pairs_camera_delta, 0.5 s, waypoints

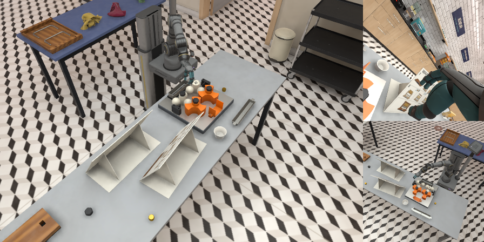R 37 -235 1578, -10 87 49, 43 48 -76, 49, tips 12 8 104, 20 70 105, 6 70 105. Base. Camera 1334, 1 -66 -75

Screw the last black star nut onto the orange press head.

position x=+6 y=-6 z=-36 rotation rx=-6.6 ry=-23.1 rz=-22.6 thumb thumb_x=+0 thumb_y=+0 thumb_z=+0 index index_x=+1 index_y=+0 index_z=+0 middle middle_x=+0 middle_y=+0 middle_z=+0
